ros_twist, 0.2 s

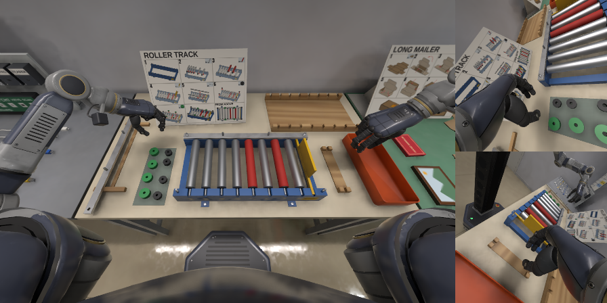R 396 -433 152, 0 0 -100, -18 98 0, 26, tips 15 26 125, 24 67 125, 6 68 125, -10 41 66, -21 40 59. L 484 265 130, 0 -1 -100, -55 84 -1, 35, tips 15 -22 124, 23 -72 125, 6 -72 126, -10 -40 66, -21 -39 60. Base. Head 0 56. Camera 104 0 559, 56 0 -83, 0 -100 0

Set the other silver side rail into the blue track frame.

right_twist: {linear: {x: 0.000, y: 0.000, z: 0.000}, angular: {x: 0.00, y: 0.00, z: 0.00}}
right_gripper: {position: 0.026}
right_thumb: {thumb_x: 0.000, thumb_y: 0.000, thumb_z: 0.000}
right_index: {index_x: 0.000, index_y: 0.000, index_z: 0.000}
right_middle: {middle_x: 0.000, middle_y: 0.000, middle_z: 0.000}
right_ring: {ring_x: 0.000, ring_y: 0.000, ring_z: 0.000}
right_little: {little_x: 0.000, little_y: 0.000, little_z: 0.000}
left_twist: {linear: {x: -0.019, y: 0.239, z: -0.005}, angular: {x: 0.00, y: 0.00, z: -0.71}}
left_gripper: {position: 0.036}
left_thumb: {thumb_x: 0.000, thumb_y: 0.000, thumb_z: 0.000}
left_index: {index_x: 0.000, index_y: 0.000, index_z: 0.000}
left_middle: {middle_x: 0.000, middle_y: 0.000, middle_z: 0.000}
left_ring: {ring_x: 0.000, ring_y: 0.000, ring_z: 0.000}
left_little: {little_x: 0.000, little_y: 0.000, little_z: 0.000}
cmd_vel: {linear: {x: 0.000, y: 0.000}, angular: {z: 0.00}}
head: {pan: 0.00, tilt: 0.00}
